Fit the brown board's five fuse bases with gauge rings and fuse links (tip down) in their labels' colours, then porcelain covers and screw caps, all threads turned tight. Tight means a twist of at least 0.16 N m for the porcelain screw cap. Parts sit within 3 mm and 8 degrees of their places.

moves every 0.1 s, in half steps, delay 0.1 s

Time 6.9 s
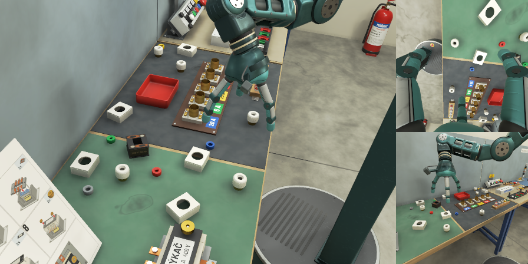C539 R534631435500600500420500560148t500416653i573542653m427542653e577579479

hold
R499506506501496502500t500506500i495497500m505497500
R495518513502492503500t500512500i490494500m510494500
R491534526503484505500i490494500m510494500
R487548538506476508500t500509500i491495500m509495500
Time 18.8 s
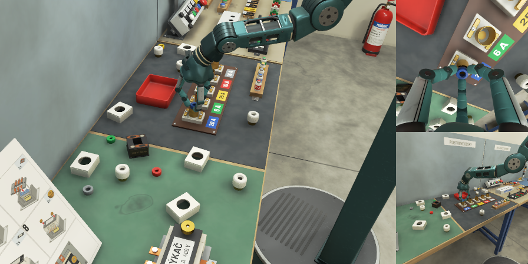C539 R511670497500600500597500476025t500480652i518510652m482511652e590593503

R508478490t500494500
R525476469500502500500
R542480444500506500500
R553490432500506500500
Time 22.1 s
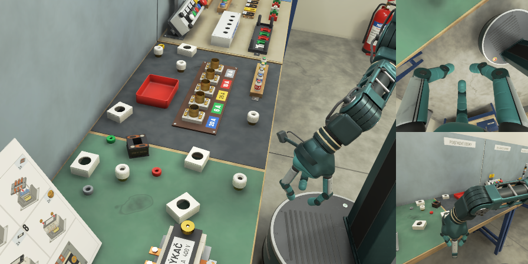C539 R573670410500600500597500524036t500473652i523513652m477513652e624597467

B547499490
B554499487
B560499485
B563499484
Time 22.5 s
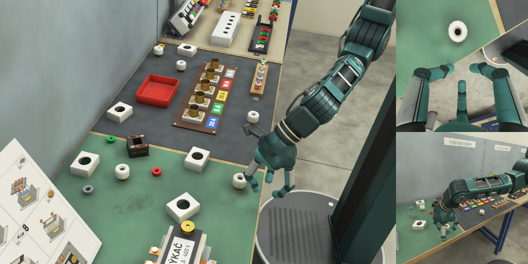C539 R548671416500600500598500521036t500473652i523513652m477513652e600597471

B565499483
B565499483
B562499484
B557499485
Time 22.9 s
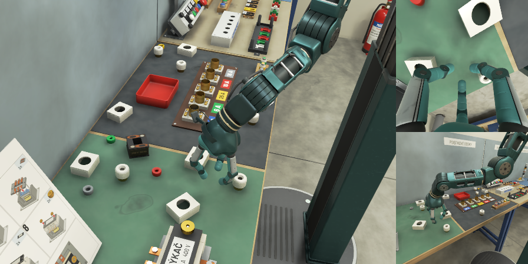C539 R516671425501600500599499515036t500473652i523513652m477513652e571597478

B551499486
B542499489
B532500492
B522500495
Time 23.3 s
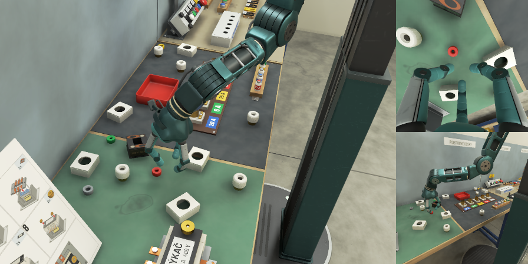C539 R492671434501600500599499511036t500473652i523513652m477513652e552597483

B511500497
hold
hold
hold
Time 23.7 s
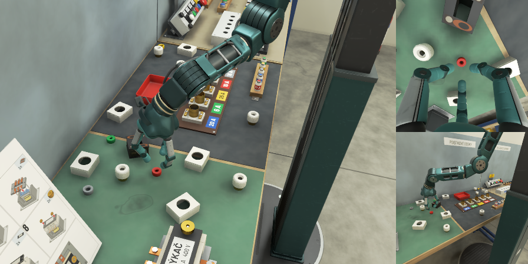C539 R488671435501600500599499511036t500473652i523513652m477513652e549597484

hold
hold
hold
hold
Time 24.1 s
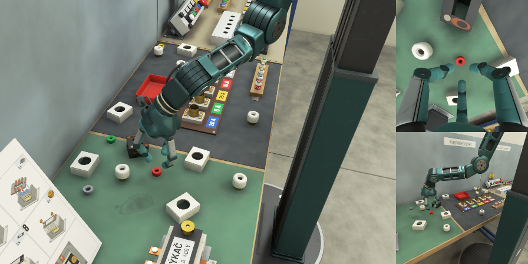C539 R488671435501600500599499511036t500473652i523513652m477513652e549597484

hold
hold
hold
hold
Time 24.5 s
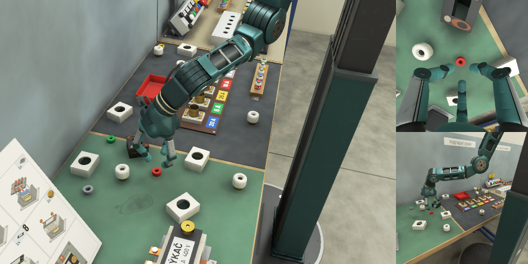C539 R488671435500600500599500511036t500473652i523513652m477513652e549597484

R494512502
R491524501
R494534502
R498542501
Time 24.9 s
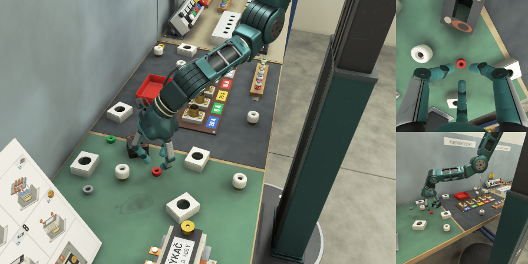C539 R487674435501600500599499511036t500473652i523513652m477513652e547596482

R500540500
R500530500
R500522500
R500512500
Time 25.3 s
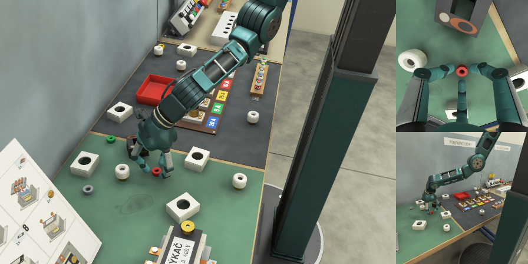C539 R487682435501600500599499511036t500473652i523513652m477513652e545594480

hold
R501504502
hold
hold
Rt500502500i498499500m502499500
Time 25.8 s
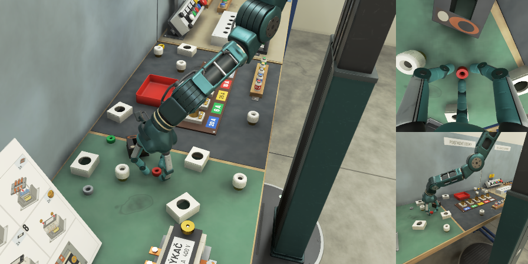C539 R487683435500600500599500511036t500474652i523513652m477513652e544594479

Rt500508500i494496500m507496500
Rt500501500i499500500m501499500
Rt500504498i495497498m506497498
Rt500508497i490494496m510494496
Rt500509497i489494495m511494495
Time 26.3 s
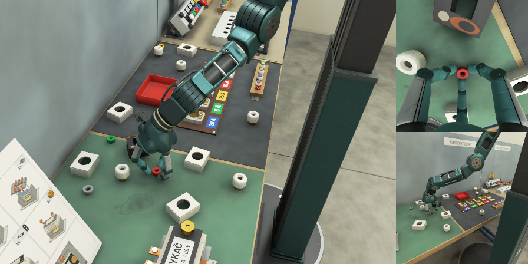C539 R487683435500600500599500511026t500478651i519511651m482510651e544594479

R501498502
R503486501500500500500i492496497
R501468504
R501450526500508500500m507496497
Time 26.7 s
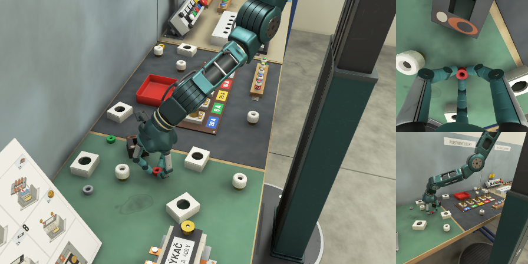C539 R487681435500600500599500511020t500481651i516509651m484509651e546595481

R502440552500516500500
R506448579500522500500
R509464598500528500500
R512480606502530499500
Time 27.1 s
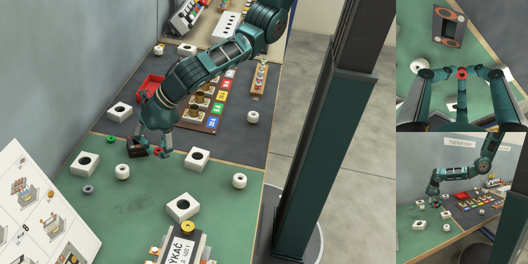C539 R488670448500600499600500498020t500481651i516509651m484509651e555600493

R515488606502532499500
R516492605500534500500
R519494606501536502500
R524494605503536501500
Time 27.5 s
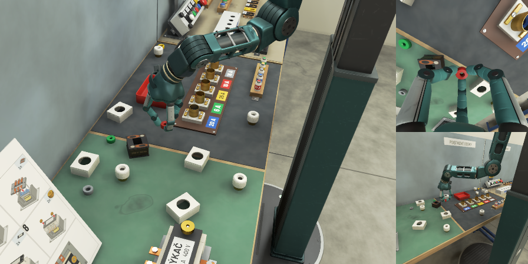C539 R491667472500600499596500473020t500481651i516509651m484509651e566601503

R526494606502536499500
R528494600502536499500
R530494596503536501500
R530494593503536501500
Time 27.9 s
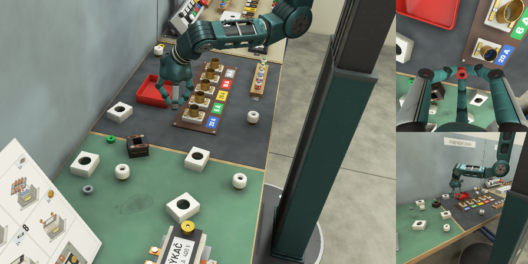C539 R497665494500600499585500448020t500481651i516509651m484509651e576601507

R531494588502538499500
R532494585502538499500
R533496584503536501500
R534496581503536501500
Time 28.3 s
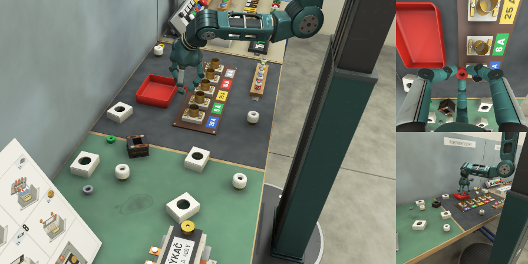C539 R504664514500600499567500426020t500481651i516509651m484509651e582600505

R534494578502538499500
R535494575502538499500
R537496574502536499500
R537496574503536501500
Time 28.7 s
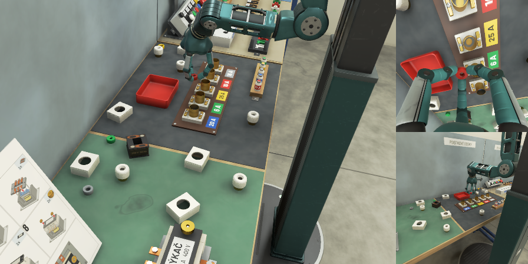C539 R512663531500600500543500410020t500481651i516509651m484509651e584600500

R538496573501536502500
R540500572500536500500
R539502570502534499500
R534510559502530499500
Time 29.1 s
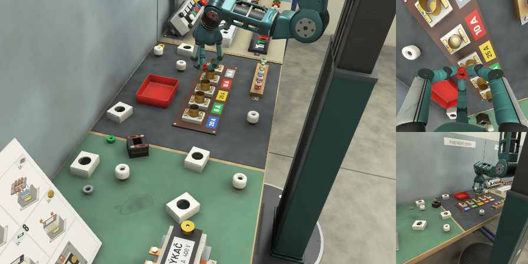C539 R521663547499600499517499401020t500481651i516509651m484509651e581600497

R526516548502524499500
R515520529502514499500
R507520510
R501512502
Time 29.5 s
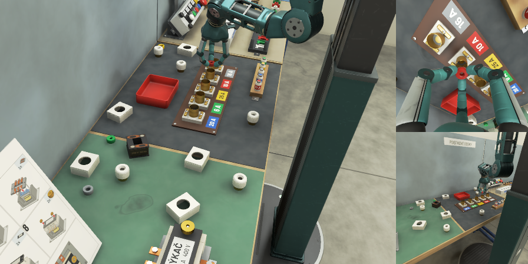C539 R526666556500600499502499400020t500481651i516509651m484509651e577601497

R499502498502500499500
R499500498
hold
R500502500
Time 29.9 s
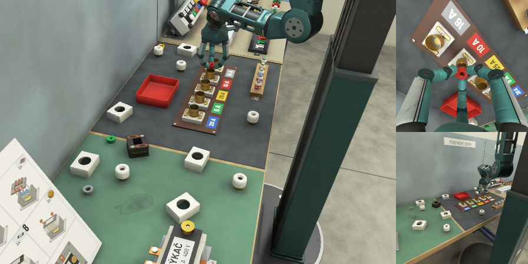C539 R526667555500600500502500400020t500481651i516509651m484509651e577601497

R498510501
R498518501
R498518501
R500512500
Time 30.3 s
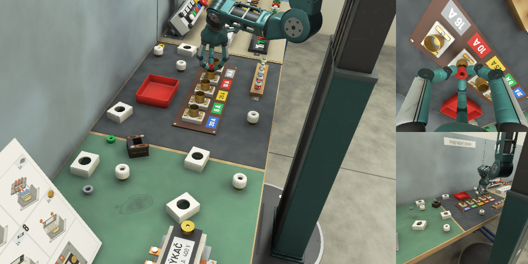C539 R526670556500600500502500400020t500481651i516509651m484509651e577601498

R500506500
hold
hold
Rt500503499i496498498m503498499
Rt500501500i500500501m501500500
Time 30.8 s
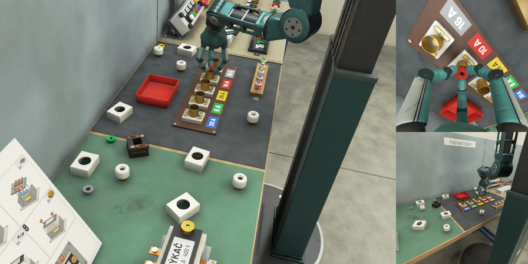C539 R525671556500600500502500400020t500481651i516509651m484509651e577601498

Rt500499500i501501500m499500500
Rt500498500i502501500m499501500
R500500500t500498500m498501500
R500496500t500497500i502501500m497501500
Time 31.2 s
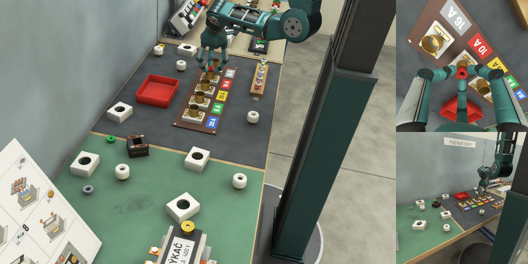C539 R525671556500600500502500400024t500479652i518510651m483510651e577601498

R497486502t500497500i504502500m496502500
R492472510t500496500i505503500m496503500
R480456531500498500500t500496501i504502501m496502501
R465444551500496500500i503502501m497502501
